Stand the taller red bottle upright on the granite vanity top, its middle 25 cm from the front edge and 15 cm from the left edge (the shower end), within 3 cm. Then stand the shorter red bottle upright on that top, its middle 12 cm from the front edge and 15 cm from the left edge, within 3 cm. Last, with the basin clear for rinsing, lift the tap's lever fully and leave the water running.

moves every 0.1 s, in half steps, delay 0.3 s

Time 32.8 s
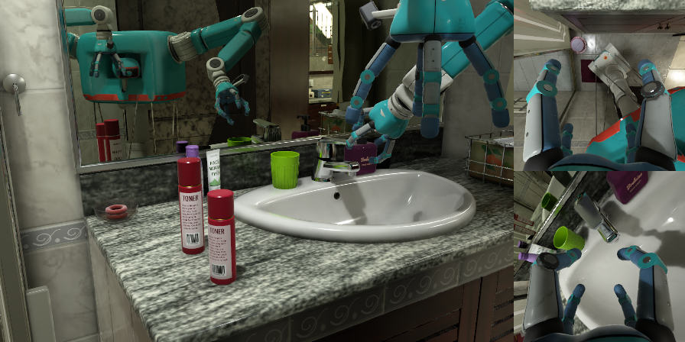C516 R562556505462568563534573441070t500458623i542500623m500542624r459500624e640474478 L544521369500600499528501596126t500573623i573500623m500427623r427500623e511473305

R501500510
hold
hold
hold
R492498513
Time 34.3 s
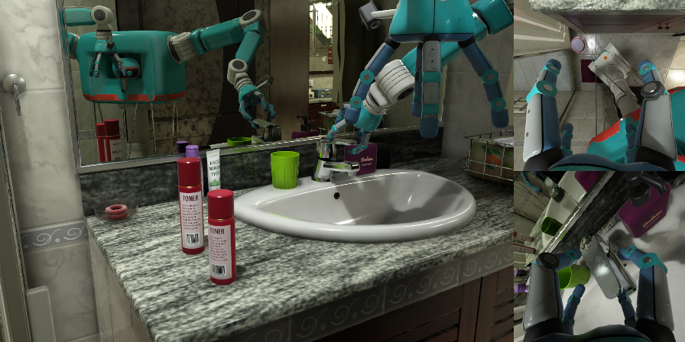C516 R556555532464567565532574441070t500458623i542500623m500542624r459500624e632477481 L544521369500600499528501596126t500573623i573500623m500427623r427500623e511473305

R495456511m500497499
R496464513m500495499
R495472511
R495476509m500494499
R497478508m500494499
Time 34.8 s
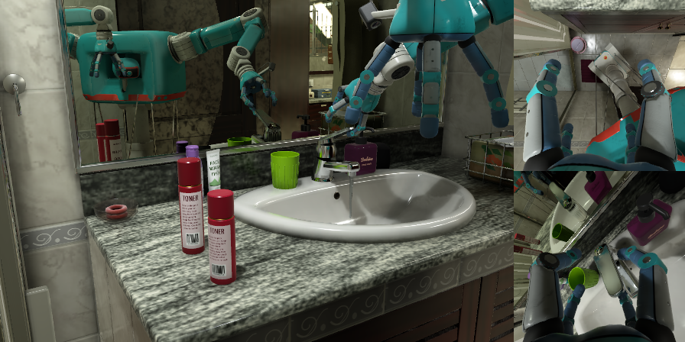C516 R554544535464567565532575441073t500458623i542500623m500545623r459500624e635474480 L544521369500600499528501596126t500573623i573500623m500427623r427500623e511473305

R499486504m500493499
Rm500491499
Rm500488499
Rm500487499
R504494497m500486499
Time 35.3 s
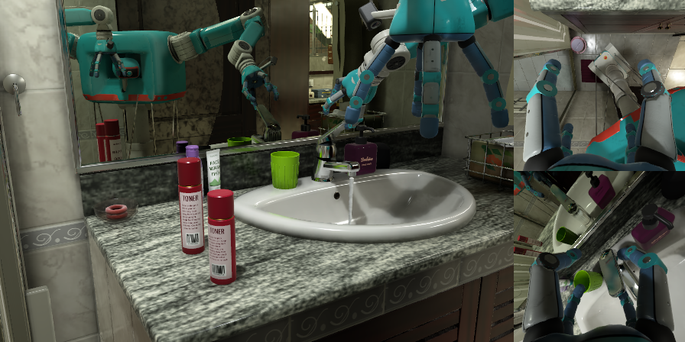C516 R553540537464567565532574441076t500458623i542500623m500548623r459500624e635474480 L544521369500600499528501596126t500573623i573500623m500427623r427500623e511473305

R510496485m500485498
R518498467m500484498
R528498450m500486498
R534500437
R538504424500500498500m500502501
